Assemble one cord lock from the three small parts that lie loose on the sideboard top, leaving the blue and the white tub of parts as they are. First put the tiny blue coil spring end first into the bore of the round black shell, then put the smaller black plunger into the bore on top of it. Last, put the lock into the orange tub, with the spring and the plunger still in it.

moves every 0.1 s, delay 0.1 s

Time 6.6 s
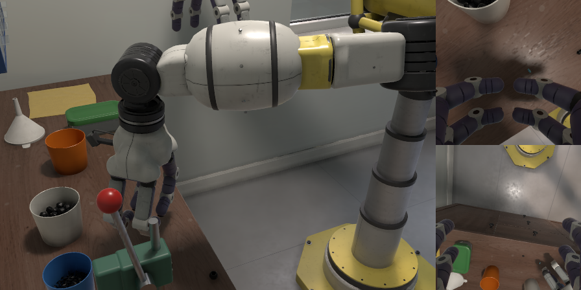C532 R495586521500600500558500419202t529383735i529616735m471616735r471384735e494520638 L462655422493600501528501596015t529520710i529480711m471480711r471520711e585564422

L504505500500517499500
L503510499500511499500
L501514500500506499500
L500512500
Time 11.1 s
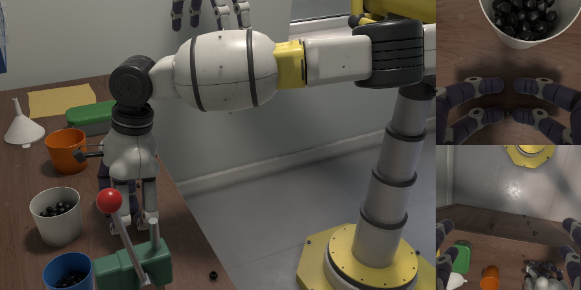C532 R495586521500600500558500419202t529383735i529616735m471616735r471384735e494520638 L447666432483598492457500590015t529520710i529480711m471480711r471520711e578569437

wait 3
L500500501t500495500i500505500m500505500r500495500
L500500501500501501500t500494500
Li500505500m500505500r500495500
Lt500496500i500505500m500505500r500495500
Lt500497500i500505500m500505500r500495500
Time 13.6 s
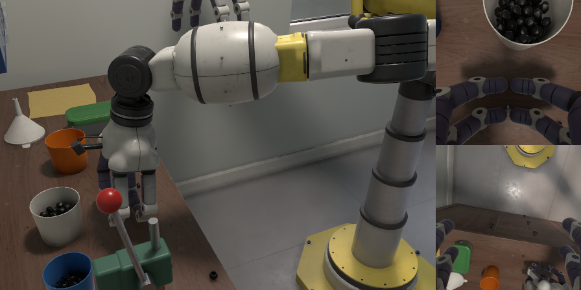C532 R495586521500600500558500419202t529383735i529616735m471616735r471384735e494520637 L447662432483598492457500590008t529518710i529484710m471484710r471517710e579567437

L500508500m500499500
L500507500
L500504500t500499500r500499500
L500503500
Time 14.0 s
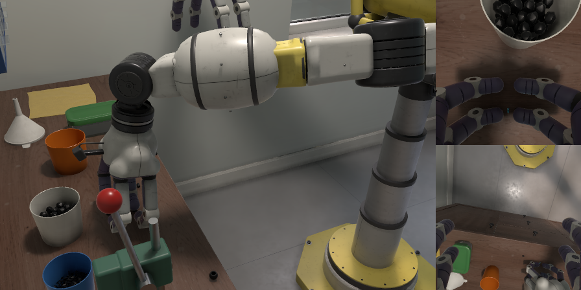C532 R495586521500600500558500419202t529383735i529616735m471616735r471384735e494520638 L447665432483598492457500590016t529521710i529479710m471479710r471521710e579569437

hold
L500501500
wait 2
L500501500
hold
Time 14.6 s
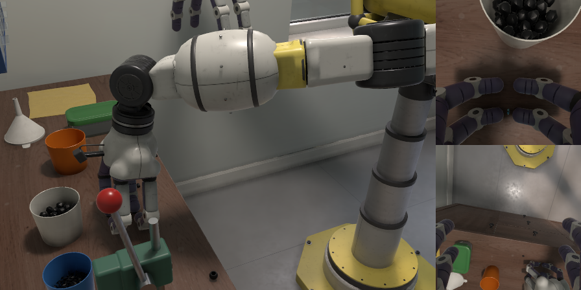C532 R495586521500600500558500419202t529383735i529616735m471616735r471384735e494520638 L447666432483598492457500590015t529520710i529479710m471479710r471520710e579569437

hold
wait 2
Lt500495500i500505500m500505500r500495500
hold
Li500505500m500505500r500495500
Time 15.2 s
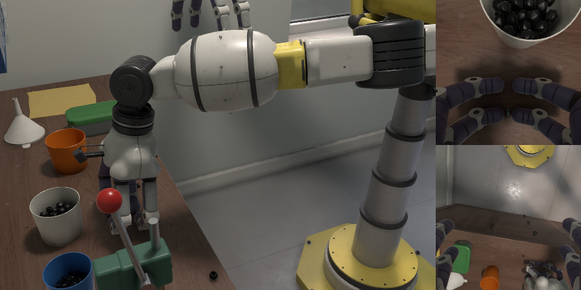C532 R495586521500600500558500419202t529383735i529616735m471616735r471384735e494520638 L447666432483598492457500590010t529517710i529481711m471482710r471518710e579569437

Lt500497500i500505500m500505500r500495500
Lt500497500i500505500m500505500r500495500
Lt500497500i500505500m500505500r500495500
Lt500496500i500504500m500504500r500496500
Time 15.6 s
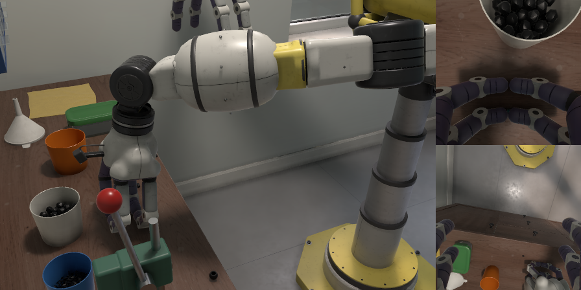C532 R495586521500600500558500419202t529383735i529616735m471616735r471384735e494520638 L447666432483598492457500590000t529513710i529488711m471488710r471512710e579569437

Lt500500501i500501500m500501500r500499500
Lt500499499i500503498m500503498r500497498
Lt500499499i500504498m500504498r500496498
Lt500497499i500505498m500505498r500495498
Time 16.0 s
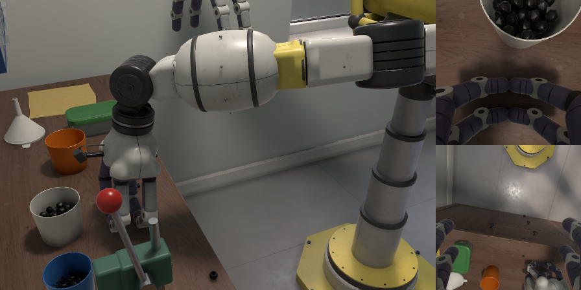C532 R495586521500600500558500419202t529383735i529616735m471616735r471384735e494520638 L447666432483598492457500590000t529512711i529489711m471488711r471511711e579569437

Lt500498499i500503498m500504498r500496498
hold
Lm500504498r500496498
Lt500499499i500503499
L500499500
L500495500
L499490500
L499486500t500499499i500502498
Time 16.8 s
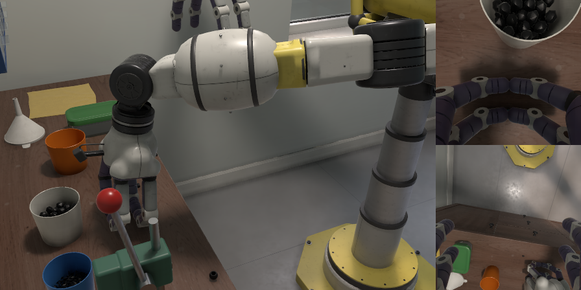C532 R495586521500600500558500419202t529383735i529616735m471616735r471384735e494520638 L447665432483598492457500590000t529512710i529490711m471488711r471511711e579569437

L500486500
L500488500
L500492499i500502499
hold
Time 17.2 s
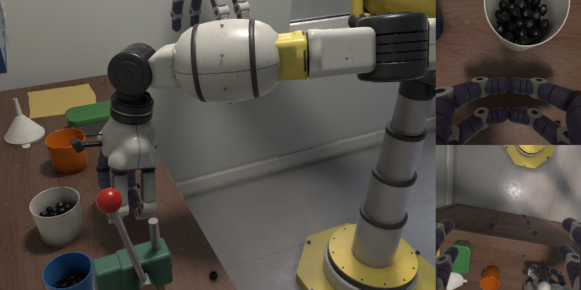C532 R495586521500600500558500419202t529383735i529616735m471616735r471384735e494520638 L447660432483598492457500590000t529512710i529490710m471488711r471511711e579566436

hold
hold
hold
L505496496498501503500
L510492491497503506500
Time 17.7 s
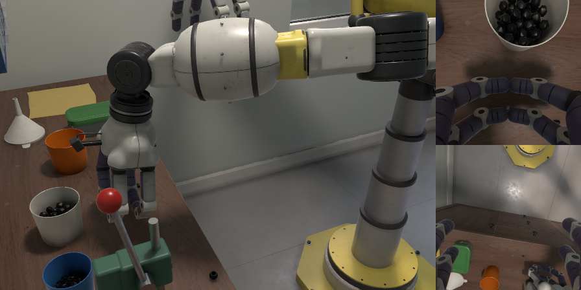C532 R495586521500600500558500419202t529383735i529616735m471616735r471384735e494520638 L447659432483598492457500590000t529512710i529490710m471488711r471511711e579566437

L516488485497504509500
L519489483497505511500
L523490481497506512500
L526490479497507514500
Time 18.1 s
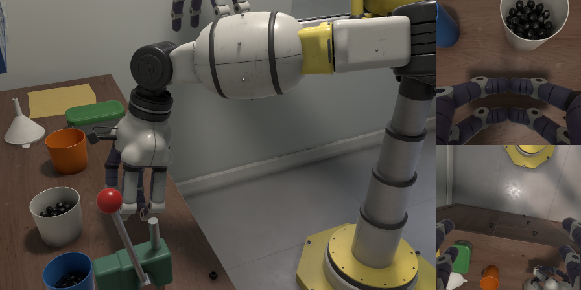C532 R495586521500600500558500419202t529383735i529616735m471616735r471384735e494520638 L452656427471595486461502592000t529512710i529490710m471488711r471511711e589555416

L528489478497508515500e549473444
L529490478497508516500
L529491478497508516500
L528494479498508516500t500500499
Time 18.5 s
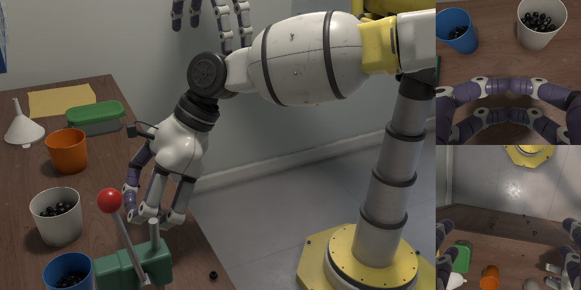C532 R495586521500600499558499419202t529383735i529616735m471616735r471384735e493520638 L461651418450584482469502595000t529512710i529490710m471488711r471511711e609543395

L527495479498507516500
L527498480498507516500
L526498481498507517500t500499500
L524500482498506518500e552540461
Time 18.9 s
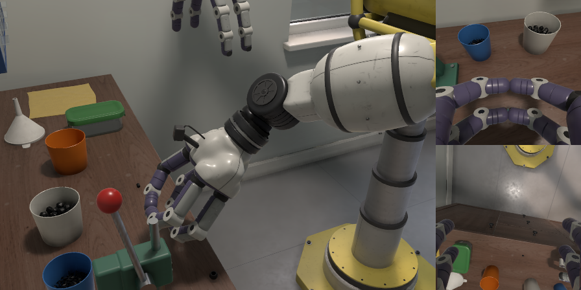C532 R495586521500600499558499419202t529383735i529616735m471616735r471384735e493520638 L472648410430569484479501598000t529513710i529490710m471488711r471511711e629544377

L520500485499505516500e545540469
L514500490499504512500
L510500493499503509500e529535483
L508501495500503509500e530548484
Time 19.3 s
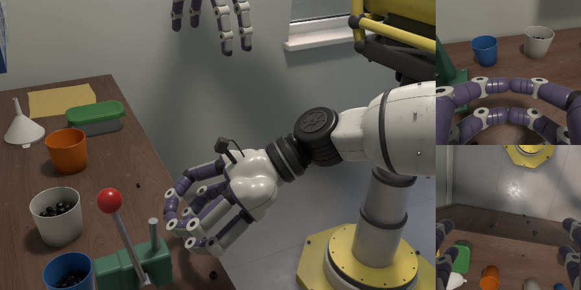C532 R495586521500600500558500419202t529383735i529616735m471616735r471384735e493520638 L479647405416553488485500599000t529513710i529490710m471488711r471511711e647558365

Re500500498 L509501493500503509500e534559485
L507501496500502508500e533565489
L504500501500502507500e526564495
L501500503500502506500t500498499e521562500
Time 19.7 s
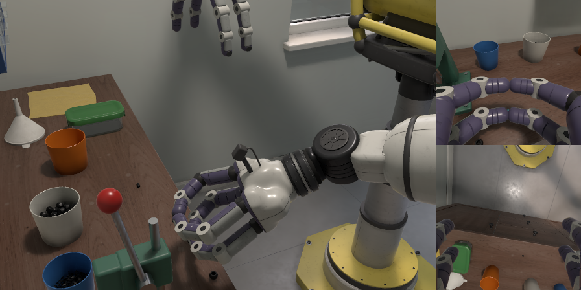C532 R495586521500600500558500419202t529383735i529616735m471616735r471384735e493520638 L483646404411545490489500599000t529513710i529490710m471488711r471511711e658577360

L503501496500501506500e524561502
L507501487499500506500e528561504
L507500487499500506500e528557506
L504500494500501506500e521554510
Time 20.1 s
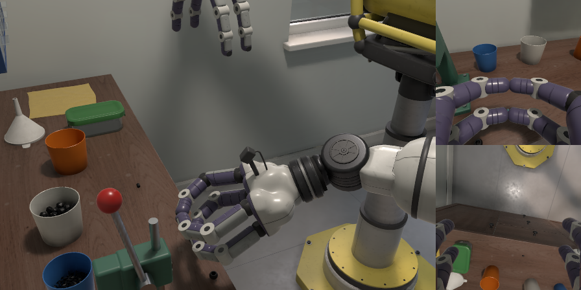C532 R495586521500600500558500419202t529383735i529616735m471616735r471384735e494520638 L484646403409540492491500600000t529512710i529490710m471488711r471511711e667598360

L501501500500501506500e517553513
L502502497499501506500e517552515
L505502492499500506500e519552517
L508502489499499506500e522552519
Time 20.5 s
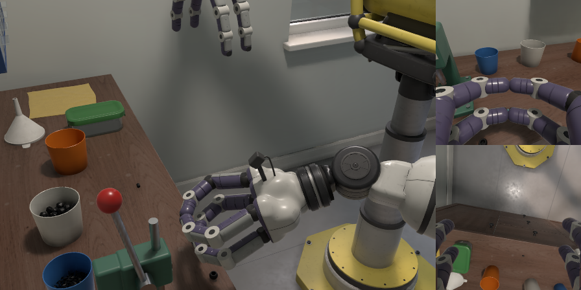C532 R495586521500600500558500419202t529383735i529616735m471616735r471384735e494520638 L485645402407535494493500600000t529512710i529490710m471488711r471511711e674617364

L508503490500500507500e523554523
L509503490500500509500t500499499e525555526
L510504490499501510500e526552526
L510503490499501510500e524545525
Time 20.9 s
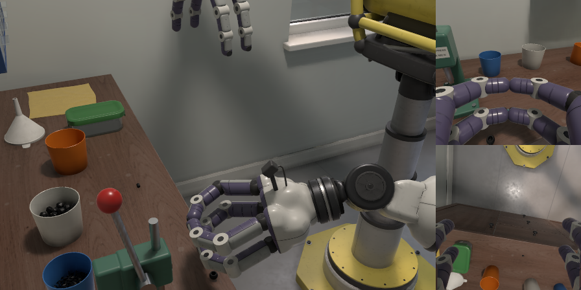C532 R495586521500600499558500419202t529383735i529616735m471616735r471384735e493520638 L489645399404528495495499600000t529512710i529490710m471488711r471511711e682634371

L512504489499501512500t500499500i500501499e526544528
L515504487500501515500e530545532
L516507487500502515500e529544533
L513507488500502514500e522539531
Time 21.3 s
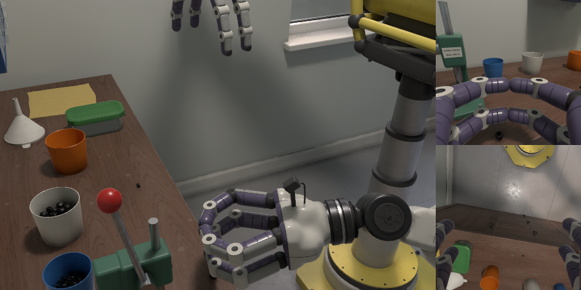C532 R495586521500600499558499419202t529383735i529616735m471616735r471384735e493520638 L494646395401514498498500600000t529513710i529490710m471488711r471511711e693649379

L509507492500501512500i500502499
L506508495500499510500
L503506498
L501505499500499503500
